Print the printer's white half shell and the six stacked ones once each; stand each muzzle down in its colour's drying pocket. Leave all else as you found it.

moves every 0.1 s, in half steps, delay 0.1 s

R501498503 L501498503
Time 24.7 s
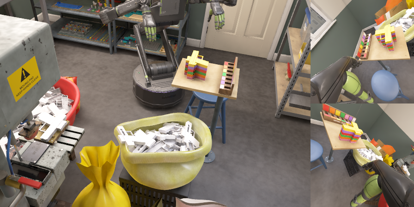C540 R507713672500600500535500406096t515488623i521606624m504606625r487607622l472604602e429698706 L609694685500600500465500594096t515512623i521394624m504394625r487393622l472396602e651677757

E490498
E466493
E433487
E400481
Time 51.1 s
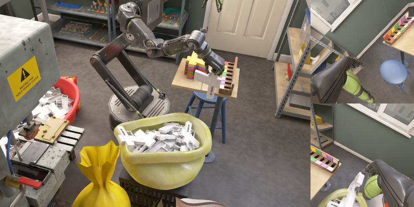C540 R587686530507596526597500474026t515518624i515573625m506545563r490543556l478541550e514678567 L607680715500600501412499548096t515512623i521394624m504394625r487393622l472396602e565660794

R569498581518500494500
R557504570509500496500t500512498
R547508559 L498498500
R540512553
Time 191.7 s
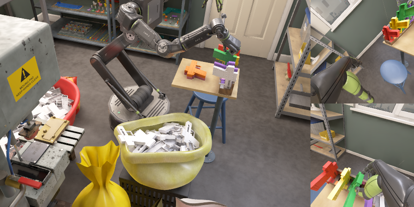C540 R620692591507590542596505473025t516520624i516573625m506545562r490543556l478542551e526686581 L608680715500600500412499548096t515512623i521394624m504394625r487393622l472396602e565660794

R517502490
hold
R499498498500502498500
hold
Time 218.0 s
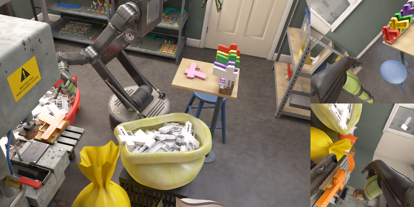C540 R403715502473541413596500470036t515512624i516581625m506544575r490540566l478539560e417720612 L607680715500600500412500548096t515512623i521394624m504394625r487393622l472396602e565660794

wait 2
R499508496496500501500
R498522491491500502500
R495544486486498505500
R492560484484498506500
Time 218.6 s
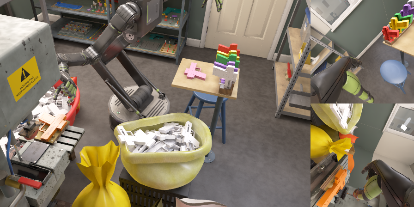C540 R402717501473538412596499470036t515512624i516581625m506544575r490540566l478539560e419721612 L607680715500600500412500548096t515512623i521394624m504394625r487393622l472396602e565660794

R492564482484500506500
R494560482484500504500
R495546486489500503500
R497534489
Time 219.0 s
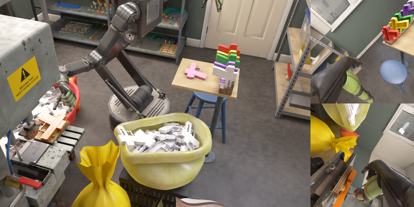C540 R401730497472526408596500471036t515512624i516581625m506544575r490540566l478539560e426726610 L607680715500600500412500548096t515512623i521394624m504394625r487393622l472396602e565660794

R498522491
R499512494
R500504498
R502500500
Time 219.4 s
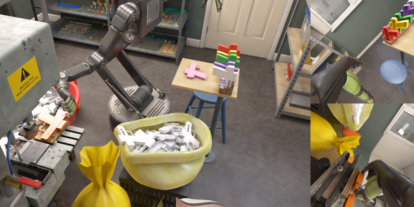C540 R400736495472524407596500471036t515512624i516581625m506544575r490540566l478539560e428726608 L607680715500600500412500548096t515512623i521394624m504394625r487393622l472396602e565660794

Rt500506500i499495500
hold
Ri500495500
Rt500504500i500495500
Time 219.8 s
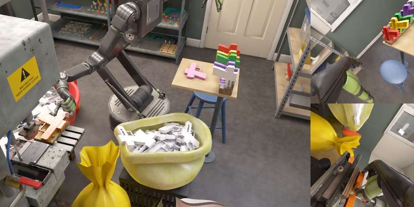C540 R400736495472524407596500471029t515517624i515577625m506544575r490540566l478539560e428726608 L607680715500600500412500548096t515512623i521394624m504394625r487393622l472396602e565660794

Rt500503500i500495500
Rt500499500i500499500
Rt500508499i501492499m500500498r500500499l501500499
Rt501518496i502483496m500500497r500500497l501500497
Rt502525494i503477494m500500497
R502494500m500500497r500500497l501500497
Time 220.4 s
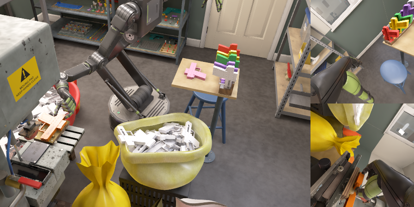C540 R400736495472524407596500471025t515519624i515574625m506544573r490540565l479539558e428726608 L607680715500600501412500548096t515512623i521394624m504394625r487393622l472396602e565660794

R502486500t502525494i503476494m500500497r500500497l501500497
R502470500m500500497r500500497
R503456505m500500497r500500497l500500498
R507448514m500500497r500501497l500500498
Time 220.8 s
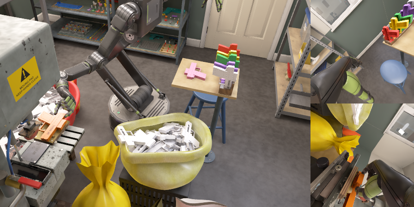C540 R400733495472524407596500471024t515520624i516573625m506544569r490540561l480539555e427726608 L607680715500600501412500548096t515512623i521394624m504394625r487393622l472396602e565660794

R509446523
R509456521m500500497r500501498l500501498
R508470516
R504486509
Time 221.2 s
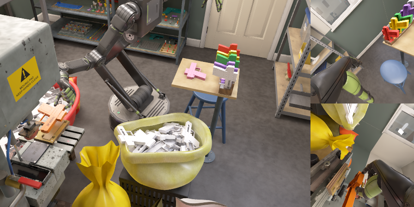C540 R401722499472524407596500471024t515520624i516573625m506544566r491540558l479539553e424725612 L607680715500600501412500548096t515512623i521394624m504394625r487393622l472396602e565660794

Rm500501498r499501499l500501499
hold
hold
Rr500502499l500501500
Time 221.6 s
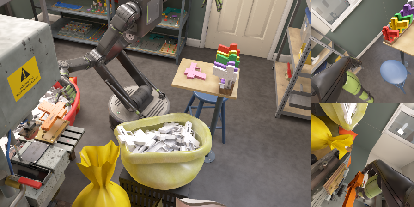C540 R401721500472524407596500471024t515520624i516573625m506545563r490541557l478541551e424725613 L607680715500600501412500548096t515512623i521394624m504394625r487393622l472396602e565660794

hold
hold
R502500499
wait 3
R520494495502498499500
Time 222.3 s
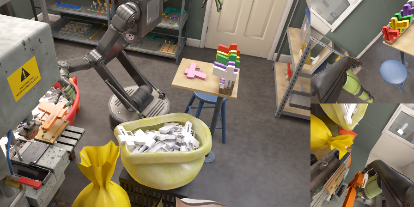C540 R401721500472524407596500471024t515520624i516573625m506545563r490543556l478542551e424725613 L607680715500600501412500548096t515512623i521394624m504394625r487393622l472396602e565660794

R542488490507498498500
R570478482513496497500
R595472476517496496500e499492477
R608470473519496497500e502490467
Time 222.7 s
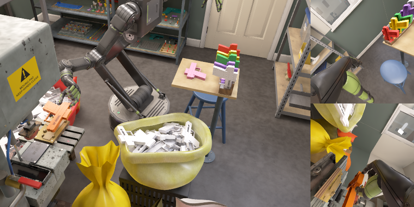C540 R410719498474530408596500473024t515520624i516573625m506545563r490543556l478542551e424725612 L607680715500600501412500548096t515512623i521394624m504394625r487393622l472396602e565660794

R615468475522494495500e502486459
R620468482524494494500e503484453
R620468488524494494500e507482448
R621468493524494496500
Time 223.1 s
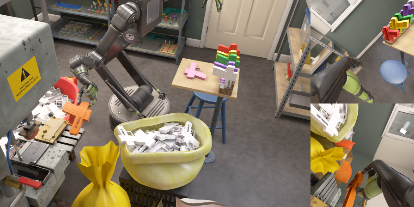C540 R434713493479545413597501477024t515520624i516573625m506545563r490543556l478542551e425722603 L607680715500600501412500548096t515512623i521394624m504394625r487393622l472396602e565660794

R622468497524494496500
R620468505522496495500
R619470511522496495500
R616470514524496496500
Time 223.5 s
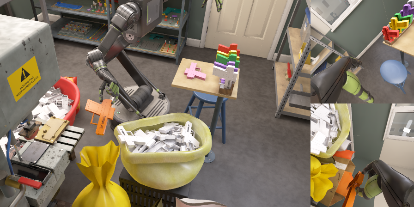C540 R464706493484562423598501481024t515520624i516573625m506545563r490543556l478542551e428715587 L607680715500600501412500548096t515512623i521394624m504394625r487393622l472396602e565660794

R617470518524496494500
R615472526524496494500
R618472533526496496500
R616474539526496496500
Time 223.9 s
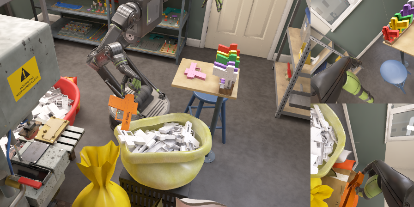C540 R487702497488574434599501483024t515520624i516573625m506545563r490543556l478542551e432707577 L607680715500600501412500548096t515512623i521394624m504394625r487393622l472396602e565660794

R615474543526498496500e534440445
R610474548526498494500t503525494
R603476550524498494500
R592480552522500495500
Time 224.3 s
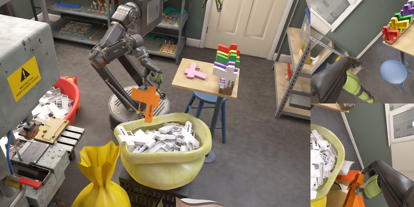C540 R512696507490585449599503485024t515520624i516573625m506545563r490543556l478542551e439693564 L607680715500600501412500548096t515512623i521394624m504394625r487393622l472396602e565660794

R582482551522500495500e539450468
R579484555522500493500e562488476
R584484562524502494500e587514480
R590482571526502496500
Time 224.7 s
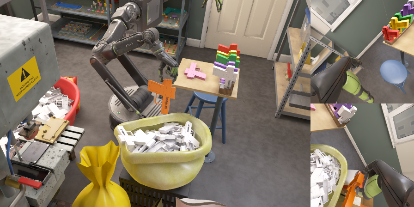C540 R530693519492593464599502485024t516520624i516574625m506545563r490543556l478542551e448683557 L607680715500600501412500548096t515512623i521394624m504394625r487393622l472396602e565660794

R588480579526502494500
R586480587526502494500
R579482589526502494500
R571484589526504494500
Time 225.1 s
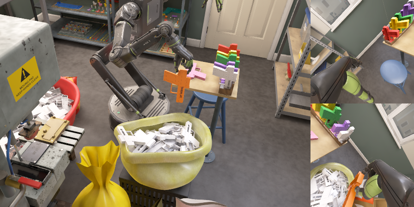C540 R549690537495598483599503484024t516520624i516574625m506545563r490543556l478542551e470687555 L607680715500600501412499548096t515512623i521394624m504394625r487393622l472396602e565660794

R564486592526506494500
R560486599528506495500e563502511
R553488604528506495500e551498510
R548488607529506493500e550508516
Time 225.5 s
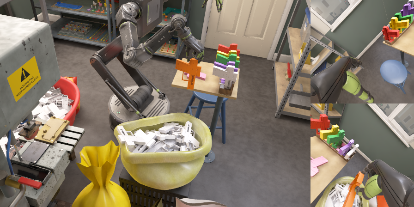C540 R564687558498600503598503481024t516520624i516574625m506545563r490543556l478542551e486688558 L607680715500600501412499548096t515512623i521394624m504394625r487393622l472396602e565660794

R543490611529506493500e549510518
R536492612529508493500e536502513
R528492614529508493500
R522492611526506494500
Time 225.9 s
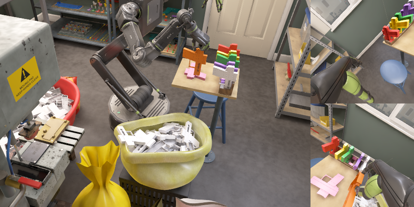C540 R574685583503597524597503476024t516520624i516574625m506545563r490543556l478542551e496689561 L608680715500600501412499548096t515512623i521394624m504394625r487393622l472396602e565660794

R525496607520504495500
R530500602511504497500
R535504601
R543506587498500500500
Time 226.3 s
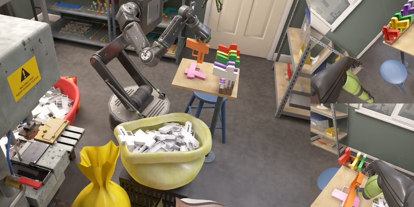C540 R581684608507593537596503473024t516520624i516574625m506545563r490543556l478542551e507693568 L607680715500600501412499548096t515512623i521394624m504394625r487393622l472396602e565660794

R556506565496500501500
R570506534
R582508502
R590508479
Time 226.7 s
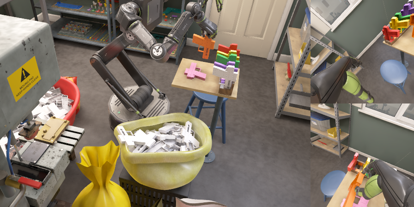C540 R593686623506593535596504473024t516520624i516574625m506545563r490543556l478542551e520691577 L608680715500600500412499548096t515512623i521394624m504394625r487393622l472396602e565660794

R594506470
R590508471
R583512473
R572514476
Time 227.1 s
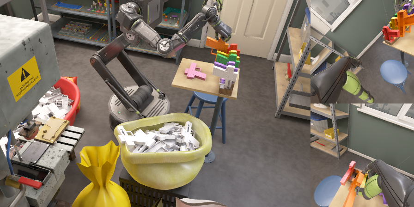C540 R613688618506593536596504473024t516520624i516574625m506545563r490543556l478542551e528686583 L608680715500600501412499548096t515512623i521394624m504394625r487393622l472396602e565660794

R563516478
R550514481
R532510485
R519506490
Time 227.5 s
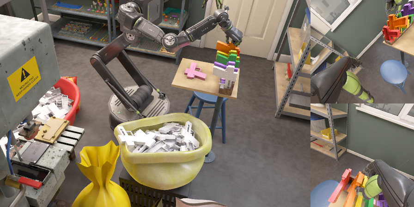C540 R628692615506593536596504473024t516520624i516574625m506545563r490543556l478542551e534681589 L608680715500600500412499548096t515512623i521394624m504394625r487393622l472396602e565660794

hold
hold
hold
hold
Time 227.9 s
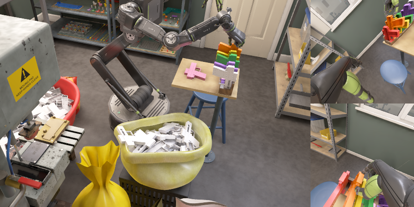C540 R631693614506593536596504473024t516520624i516574625m506545563r490543556l478542551e535680590 L608680715500600500412499548096t515512623i521394624m504394625r487393622l472396602e565660794

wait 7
R494496499
hold
hold
hold
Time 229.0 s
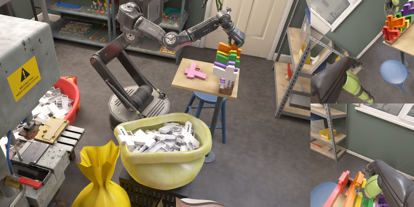C540 R630693613507593536596504473024t516520624i516574625m506545563r490543556l478542551e535680590 L608680715500600500412499548096t515512623i521394624m504394625r487393622l472396602e565660794

R498500500t501524494
R500504498500498498500
R501506496
R501506496
R499504496500500498500
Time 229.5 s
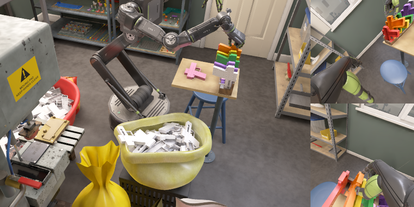C540 R631694613507593536596503474024t515520624i516574625m506545563r490543556l478542551e535681590 L608680715500600500412499548096t515512623i521394624m504394625r487393622l472396602e565660794

hold
R497500495
R495500495
R496500493
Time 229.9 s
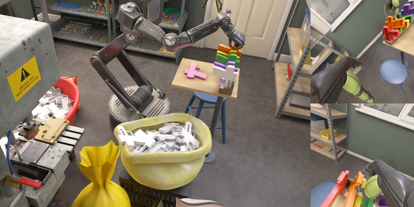C540 R631695612508593536596502474024t515520624i516574625m506545563r490543556l478542551e535682590 L608680715500600500412499548096t515512623i521394624m504394625r487393622l472396602e565660794

R496500493
R495500495
R495500497
R497500497
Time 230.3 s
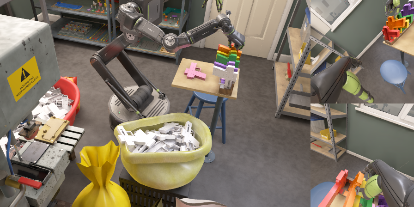C540 R631696611508593536596502474024t515520624i516574625m506545563r490543556l478542551e534682589 L608680715500600500412499548096t515512623i521394624m504394625r487393622l472396602e565660794

R496502499
R498504501
R499504504
R500502508496500501500
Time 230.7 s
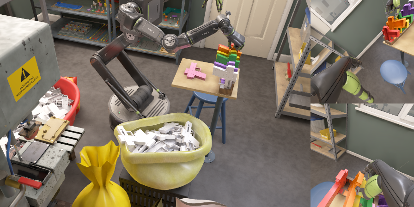C540 R631697611508593536596502474024t515520624i516574625m506545563r490543556l478542551e534683589 L608680715500600500412499548096t515512623i521394624m504394625r487393622l472396602e565660794

R500500510493500502500
R499498512493500502500
R501498511493500502500
R501500511494500501500
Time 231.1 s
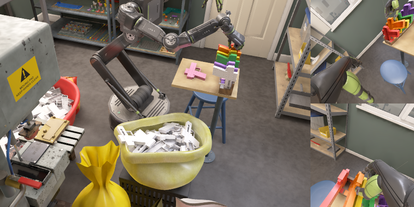C540 R631698614506595532596503473024t515520624i516574625m506545563r490543556l478542551e535682591 L608680715500600500412499548096t515512623i521394624m504394625r487393622l472396602e565660794

R500502510494500501500
R498504510494500501500
R498504510494500501500
R498506508494500501500
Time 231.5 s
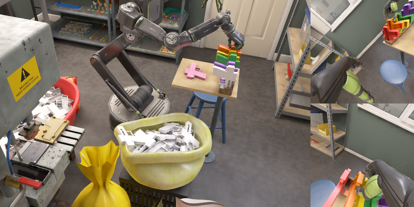C540 R631699616505596527596502473024t515520624i516574625m506545563r490543556l478542551e536682592 L608680715500600500412499548096t515512623i521394624m504394625r487393622l472396602e565660794

R497506505
R497508505496500499500
R497508505
R497506505498500500500
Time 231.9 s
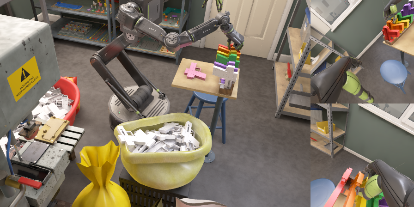C540 R631701617505597523596501473024t515520624i516574625m506545563r490543556l478542551e536683593 L608680715500600500412499548096t515512623i521394624m504394625r487393622l472396602e565660794

hold
hold
Rt502522494i502478494
Rt501510498i501490498
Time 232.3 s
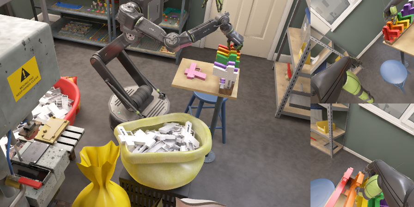C540 R631702618506597523596501473024t515520624i516574625m506545563r490543556l478542551e536683593 L608680715500600500412499548096t515512623i521394624m504394625r487393622l472396602e565660794

Rt500499500i500501500
Rt500498500i500503500
Rt500496500i500504500
Rt500492500i500507500m500499504r500499502l500499501
Rt500494500i500505500m500499506r500498506l500499503
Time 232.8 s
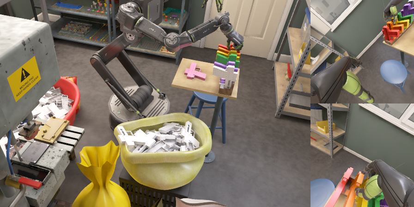C540 R631702618505597523596501473029t515517624i515577625m506545563r490543556l478542551e536683593 L608680715500600500412499548096t515512623i521394624m504394625r487393622l472396602e565660794

Rm500500506r500499504
Rm500500506r500497504l501499505
R496490499m500500505r500498504l501499504
R496480501m500500504l500500503
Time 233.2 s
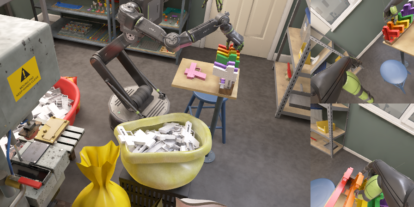C540 R631702618505597523596501473036t515511624i515582625m506544570r490541561l478540555e536683593 L608680715500600500412499548096t515512623i521394624m504394625r487393622l472396602e565660794

R486462497504492501500l500500502
R473446491507484506500t500501500m500500501r500500502
R455442483514470510500r500501501
R438446476524454512500r500501501l501500501
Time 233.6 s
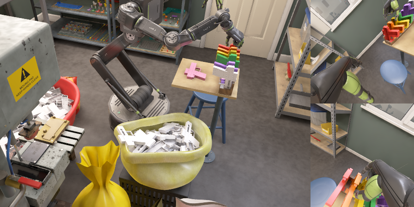C540 R629694617502597526598503479037t515511624i515582625m506544574r490539565l478540558e536680592 L608680715500600500412499548096t515512623i521394624m504394625r487393622l472396602e565660794

R425456471527444507500r500501501
R415464471525440498500l500499501
R407474475522440485500e458526455
R404484479517442473500
